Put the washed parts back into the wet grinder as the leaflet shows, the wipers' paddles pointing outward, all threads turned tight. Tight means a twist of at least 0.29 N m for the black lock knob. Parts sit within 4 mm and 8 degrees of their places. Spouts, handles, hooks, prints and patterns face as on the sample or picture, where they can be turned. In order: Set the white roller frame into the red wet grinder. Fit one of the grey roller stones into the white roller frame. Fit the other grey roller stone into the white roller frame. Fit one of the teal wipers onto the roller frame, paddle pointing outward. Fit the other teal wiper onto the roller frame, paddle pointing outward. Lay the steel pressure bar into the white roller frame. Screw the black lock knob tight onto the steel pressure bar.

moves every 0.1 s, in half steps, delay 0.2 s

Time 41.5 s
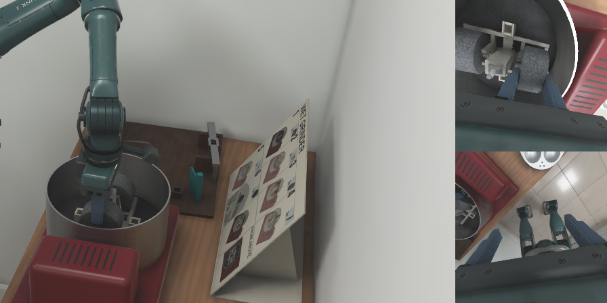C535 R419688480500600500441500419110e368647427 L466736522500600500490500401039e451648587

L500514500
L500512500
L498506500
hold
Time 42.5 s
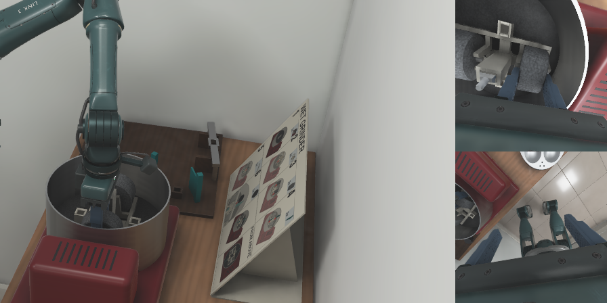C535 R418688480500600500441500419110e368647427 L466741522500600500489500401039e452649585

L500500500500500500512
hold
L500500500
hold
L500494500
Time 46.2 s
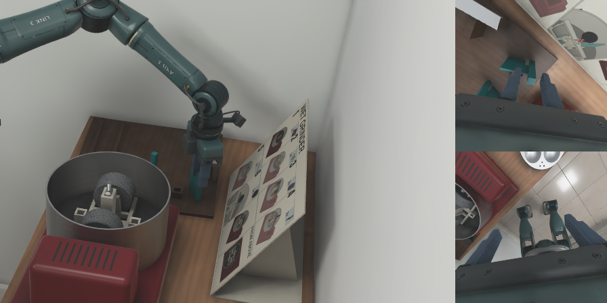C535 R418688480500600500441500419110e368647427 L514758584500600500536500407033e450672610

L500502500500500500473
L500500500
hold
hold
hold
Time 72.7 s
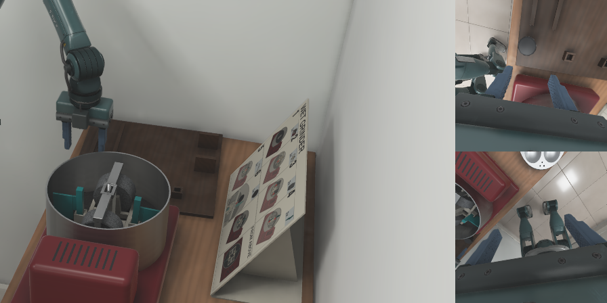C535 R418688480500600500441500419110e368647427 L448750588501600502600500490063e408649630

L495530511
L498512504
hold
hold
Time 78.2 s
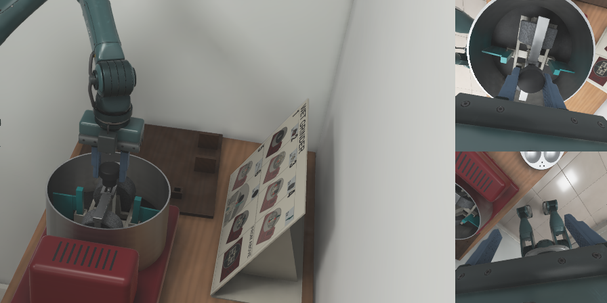C535 R418688480500600500441500419110e368647427 L468724536500600500600500491038e440641599

L500508500
hold
hold
hold
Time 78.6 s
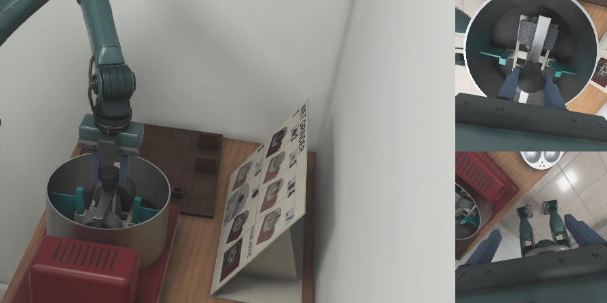C535 R418688480500600500441500419110e368647427 L468726536500600500600500491038e440641599

hold
L502500502500548500500
L502500502498594500500
L502500502498608500500e516538522
L502500502500612500500
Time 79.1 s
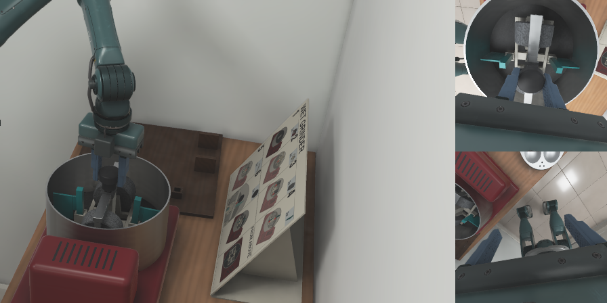C535 R418688480500600500441500419110e368647427 L468726536500600500591500458038e442644601

L502500502500612500500
L502500502500610500500
L502500502500612500500
L502500502500612500500e511530513
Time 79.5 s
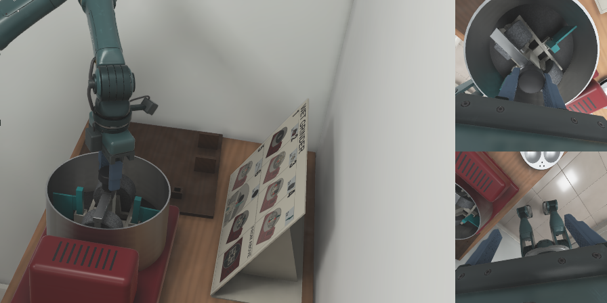C535 R418688480500600500441500419110e368647427 L468726536500600500530500405038e444650604

L502500502500612500500
L502500502500612500500
L502500502500612502500
L502500502500612502500
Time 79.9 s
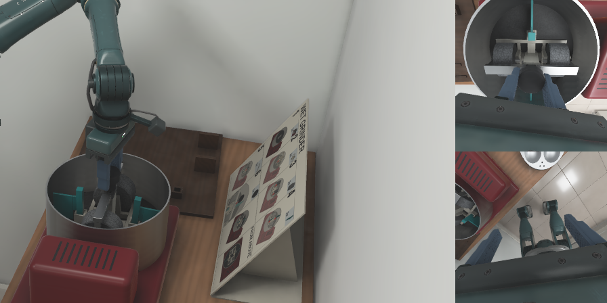C535 R418688480500600500441500419110e368647427 L468726536501600500449501414038e446655606

L502500502498612502500e505522509
L502500502498612502500
L502500502500612502500
L502500502500612502500
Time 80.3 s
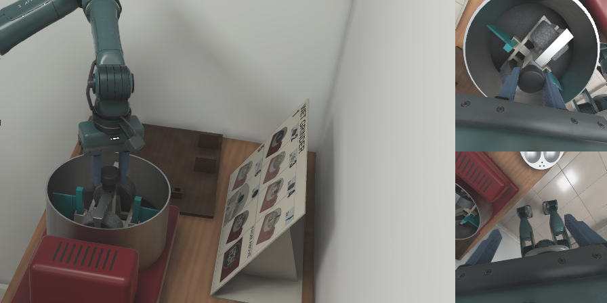C535 R418688480500600500441500419110e368647427 L468726536501600500402501480038e447658607

L502500502500614502500e505520507
L502500502500612502500
L502500502500610502500
L502500502502610502500
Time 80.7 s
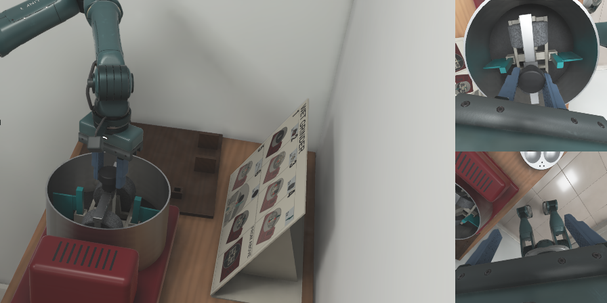C535 R418687480500600500441500419110e368647427 L468726536501600500420501560038e448662608

L502500502502612502500
L502500504502612502500e504512502
L502500504502612500500
L502500504502610500500
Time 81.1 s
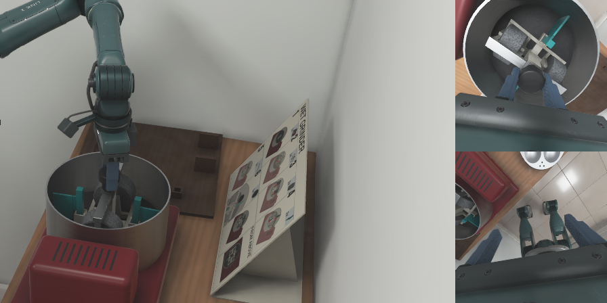C535 R418688480500600500441500419110e368647427 L468726536500600499491501600038e448664608

L502500504502610500500
L502500504502604500500e504510500
L502500504502566500500
hold
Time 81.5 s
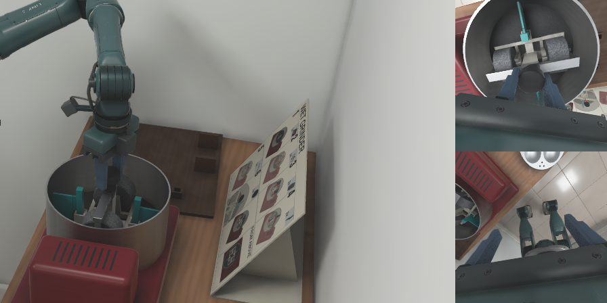C535 R418687480500600500441500419110e368647427 L468726536500600499566500575038e449665609

L502500504502504500500
hold
hold
L500500500500500500500
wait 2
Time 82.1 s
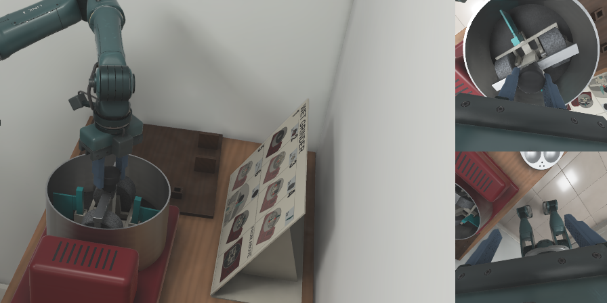C535 R418688480500600500441500419110e368647427 L468726536500600499574500568038e449666609

hold
L500500502500500500510
hold
hold
hold
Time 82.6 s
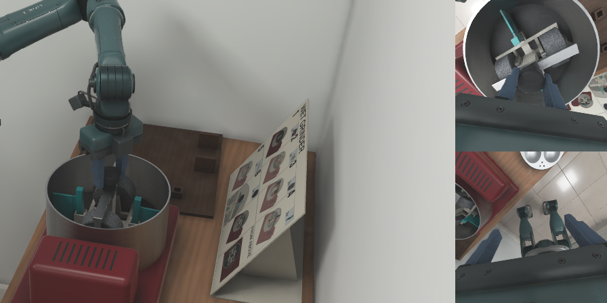C535 R418688480500600500441500419110e368647427 L468726536500600500574500567047e449666609

L500500500500496500500
L502500500500462500500
L502500502502418500500
L500500500502396500500
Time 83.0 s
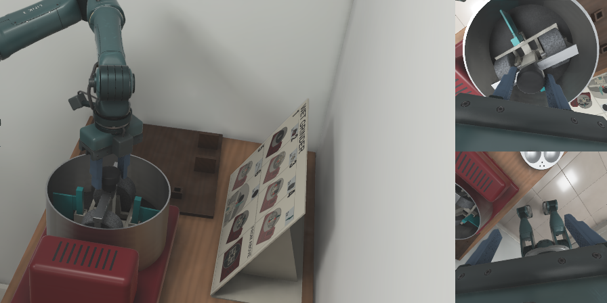C535 R418688480500600500441500419110e368647427 L468726536500600500565500576048e449666609

L500500500500390500500e498496500
L500500500500388498500
L500502500500388500500
L500500500500390500500
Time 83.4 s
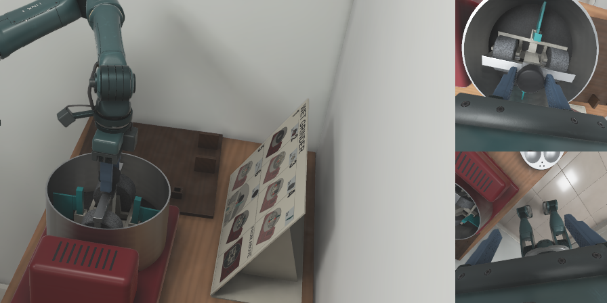C535 R418688480500600500441500419110e368647427 L468726536500600500490500600048e448664608

L500498500500390500500e498494498
L500500500500388500500
L500500500500388500500
L500500500502388500500e498490496
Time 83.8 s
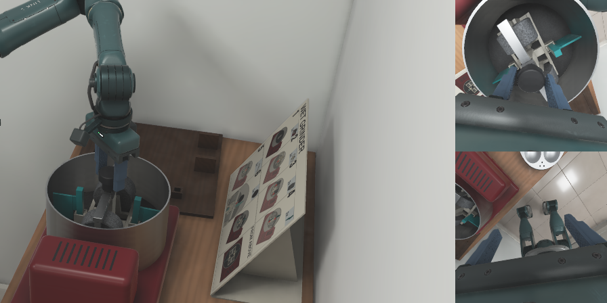C535 R418687480500600500441500419110e368647427 L468726536500600500420500560048e448662608

L500500500502390500500
L500500500500390498500
L500500500500390498500
L500500500500388500500e496488496
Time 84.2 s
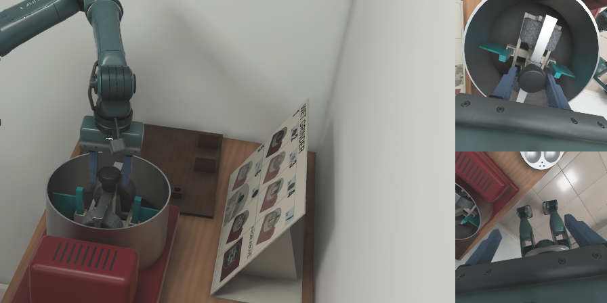C535 R418688480500600500441500419110e368647427 L469726536500600500402500480048e447659607

L500500498500388500500
L500500500500390500500
L500500500500390500500
L500500500500390500500e495484493
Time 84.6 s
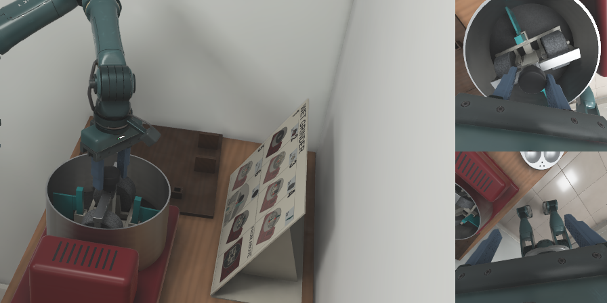C535 R418688480500600500441500419110e368647427 L469726536500600500450500414048e446655606

L500500500502388500500
L500500500502388500500
L500498500500388500500e491478493
L500500500500390500500
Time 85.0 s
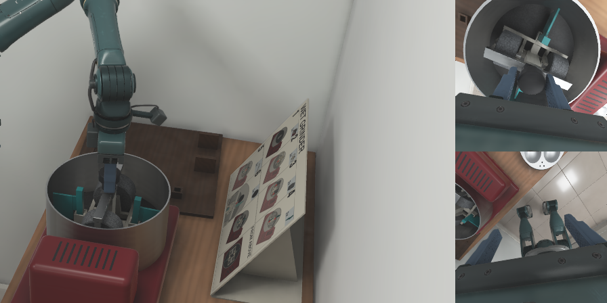C535 R418688480500600500441500419110e368647427 L468726536500600500530500405048e444651604

L498500500500388500500
L500500500502390500500e490472485
L500500500502394500500
L500500500500426500500
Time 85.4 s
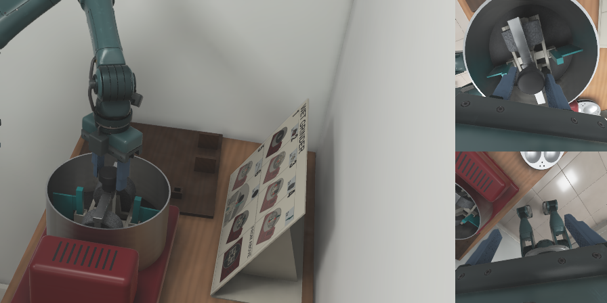C535 R418687480500600500441500419110e368647427 L468726536500600500591500459048e442645601

hold
L500500500500496500500
L500500500500500500483
hold
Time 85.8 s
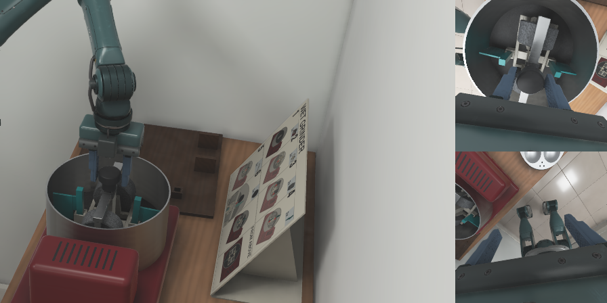C535 R418688480500600500441500419110e368647427 L468726536500600500600500491048e441642600

hold
hold
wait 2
L500500500500546500500
L500500500500594500500
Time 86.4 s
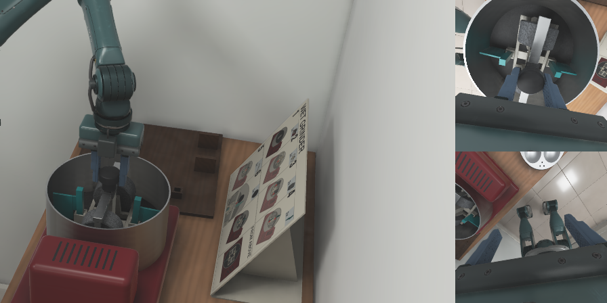C535 R418688480500600500441500419110e368647427 L468726536500600500600500491039e441642600

L500500500500610500500e514536520
L500500500500610500500
L500500500500610500500
L500500500500612500500
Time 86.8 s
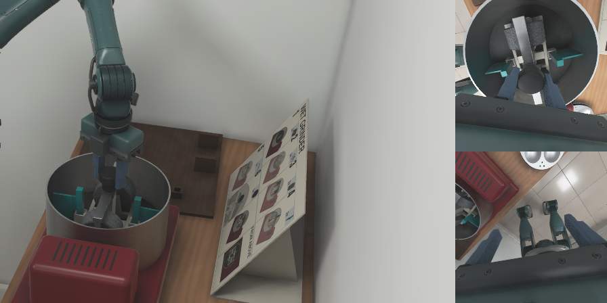C535 R419688480500600500441500419110e368647427 L468726536500600500573500432039e443649603

L500500502498612500500
L500500502498612500500
L500500502500612502500e509524511
L500500502500610502500
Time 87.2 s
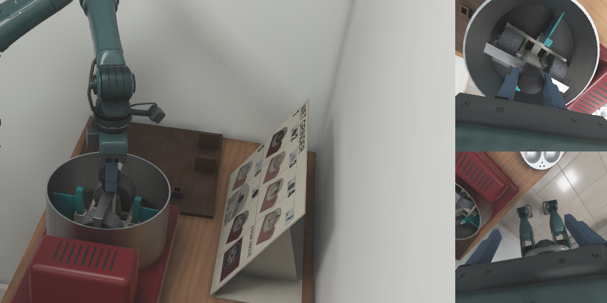C535 R418688480500600500441500419110e368647427 L469726536501600500498500400039e445653605

L500500502498610502500
L500500504498610502500
L500500504500610502500e505520509
L500500504500612502500
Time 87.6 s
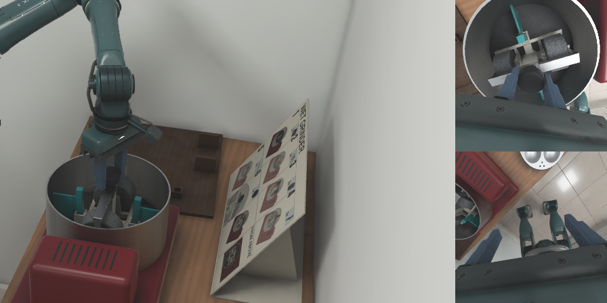C535 R418688480500600500441500419110e368647427 L468726536501600500425501434039e447657606

L500500504500612502500
L502500504500612502500
L502500504500612502500e505520505
L502500504500610502500
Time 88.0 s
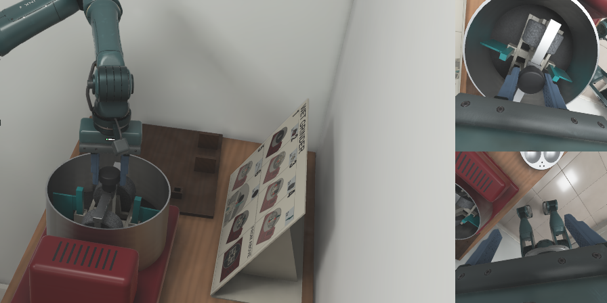C535 R418688480500600500441500419110e368647427 L468726536501600500401501512039e447660607

L502500504502610502500
L504500504502612502500
L504500504502610502500
L504502504502610500500e504512502
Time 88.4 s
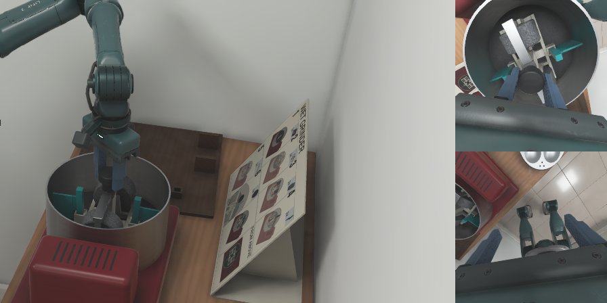C535 R418688480500600500441500419110e368647427 L468726536501600499443501582039e448663608

L504502504502610500500
L504502504502610500500
L504502502500612500500
L504502502500602500500
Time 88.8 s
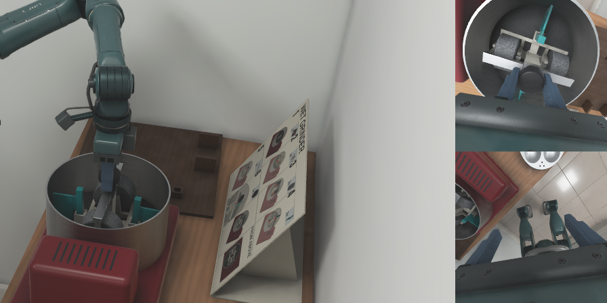C535 R418688480500600500441500419110e368647427 L468726536500600499523501597039e449665609

L504502502500564500500
L504500502500522500500e502508500
hold
hold
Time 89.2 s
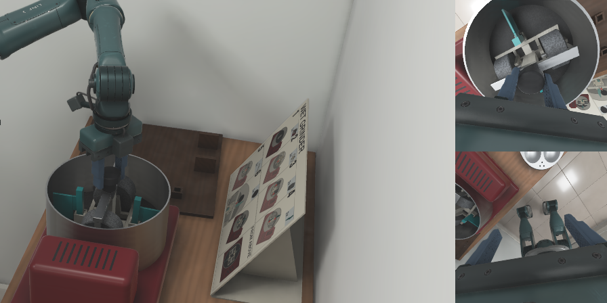C535 R418688480500600500441500419110e368647427 L468726536500600500574500568039e449666609

L500500500500500500500
hold
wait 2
L502500500500500500510
L502500500500500500508
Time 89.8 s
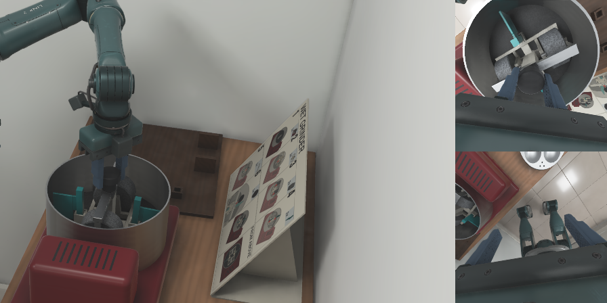C535 R418688480500600500441500419110e368647427 L468726536500600500574500567039e449666609

hold
hold
L498500500500496500500
L500500500500460500500
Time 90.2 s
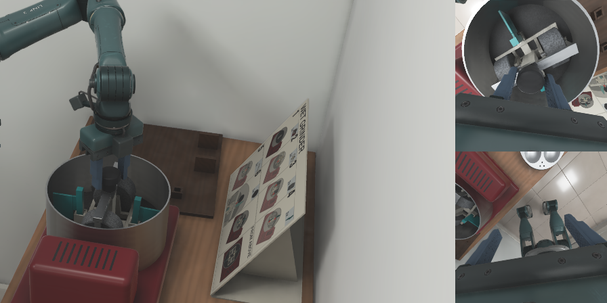C535 R418688480500600500441500419110e368647427 L468726536500600500574500567047e449666609

L502500502500416500500
L502500500502396500500
L500500500502392500500e500496498
L500500500500388498500
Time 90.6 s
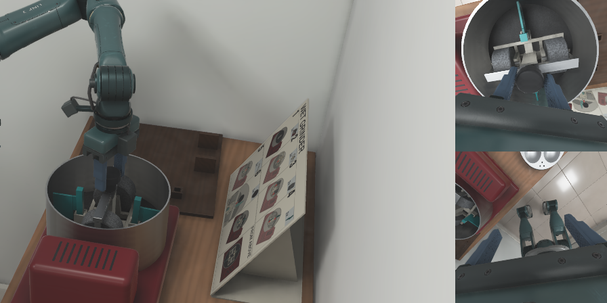C535 R418688480500600500441500419110e368647427 L468726536500600500532500595047e449664608

L500502500500388498500
L500500500500390500500
L500500500500388500500
L500500500500388500500e498494498
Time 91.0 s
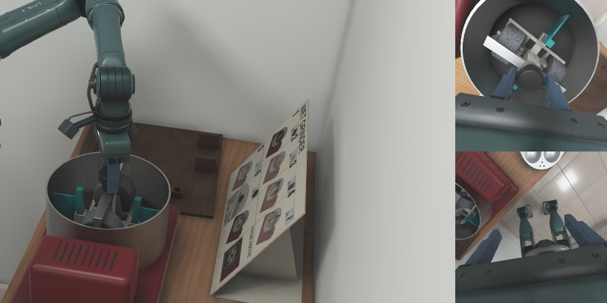C535 R418688480500600500441500419110e368647427 L468726536500600500451500587047e448663608

L500500500500390500500
L500500500500390500500
L500500500500388500500
L500500500500388500500e496490496
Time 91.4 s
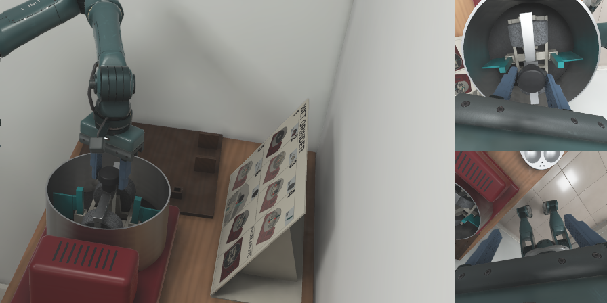C535 R418688480500600500441500419110e368647427 L468727536500600500402500522047e447661608

L500500500502390500500
L500498500502390500500
L500498498500390498500e496488496
L500500500500390498500
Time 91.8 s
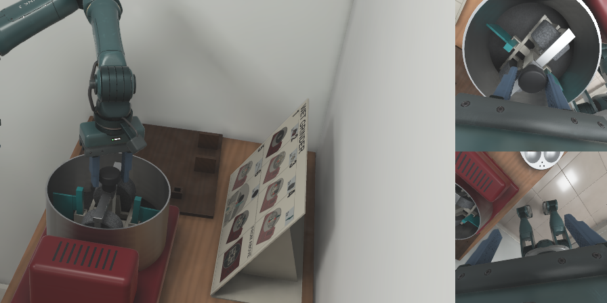C535 R418688480500600500441500419110e368647427 L468726536500600500419500441047e446657606

L500502500500390500500
L500500500500390500500
L500498500500388500500
L500500500500390500500e495482491
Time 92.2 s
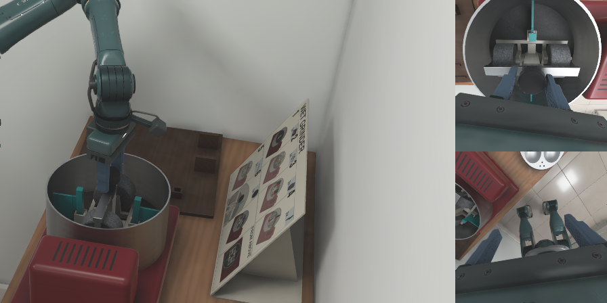C535 R418688480500600500441500419110e368647427 L469726536500600500489500401047e445654605

L500500500502388500500
L500500500502388500500
L500500498500390500500
L500500500500390500500e489476487
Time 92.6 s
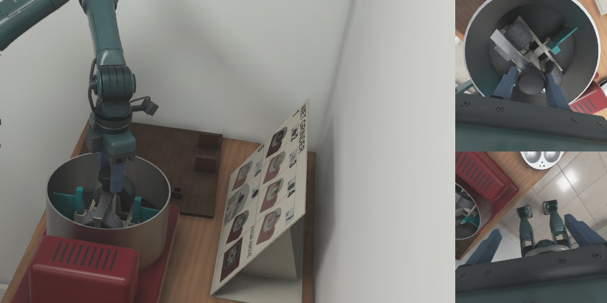C535 R418688480500600500441500419110e368647427 L468726536500600500567500425047e443648603

L500500500500392500500
L500500500500428500500
L498500500500472500500
L500500500500494500500
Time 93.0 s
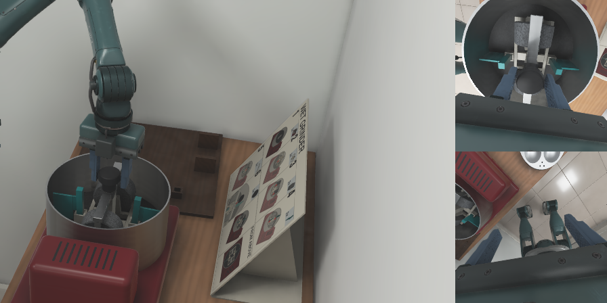C535 R418688480500600500441500419110e368647427 L469726536500600500599500488047e441643600

L500500500500500500484
hold
hold
hold
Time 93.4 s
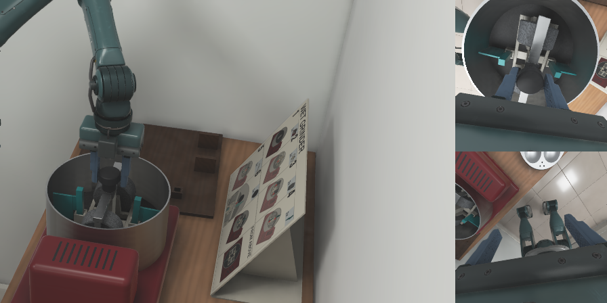C535 R418687480500600500441500419110e368647427 L468726536500600500600500491040e441643600

hold
hold
L502500500500546500500
L502500500500594500500e514530518
L500500500500610500500
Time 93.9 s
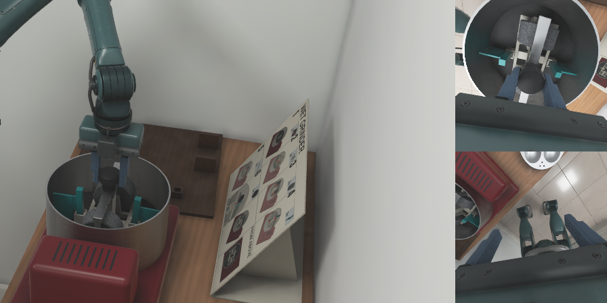C535 R418688480500600500441500419110e368647427 L468726536500600500597500478039e441644600

L500500500500610500500
L500500500500612500500
L500500500498610500500e510532515
L500500502498610500500
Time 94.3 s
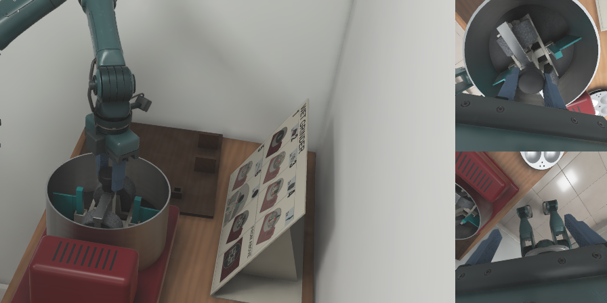C535 R418688480500600500441500419110e368647427 L468727536500600500548500412039e444650603

L500500502500612500500
L500500502500610500500
L500500502498610502500
L500500502500610502500e507524509
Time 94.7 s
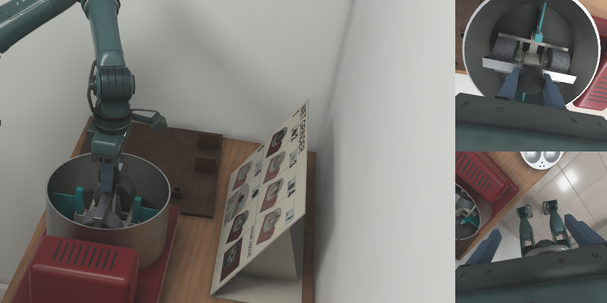C535 R418688480500600500441500419110e368647427 L468727536501600500467500405039e446655605

L500500504500612502500
L500500504498610502500
L500500504500612502500
L502500504500612502500
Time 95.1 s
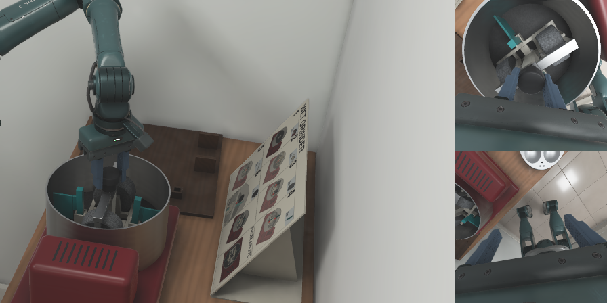C535 R418688480500600500441500419110e368647427 L468727536501600500408501460039e447659607

L502500504500612502500e505518507
L502500504500612502500
L502500504500610502500
L502500504502610502500
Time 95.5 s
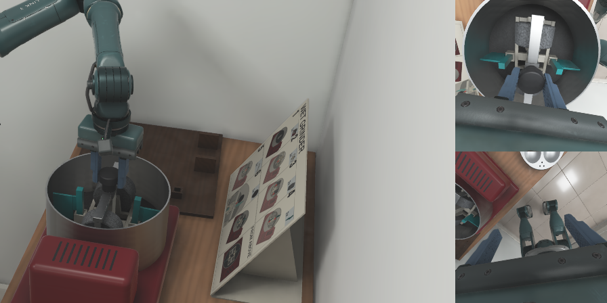C535 R418687480500600500441500419110e368647427 L468727536501600500409501542039e448662608

L504500504502610502500e504512502
L504500504502612500500
L504500504502612500500
L504500504502612500500
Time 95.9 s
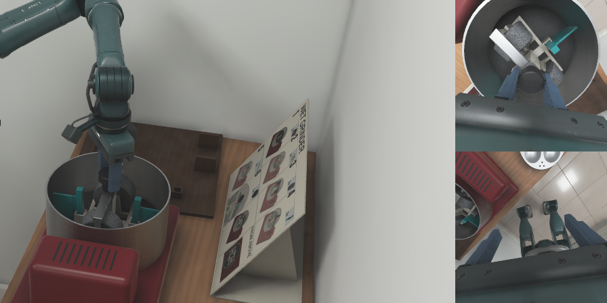C535 R418688480500600500441500419110e368647427 L468727536500600499470501596039e448664609

L504500504502612500500e504510500
L504500502502610500500
L504500502500604500500
L504500502500564498500
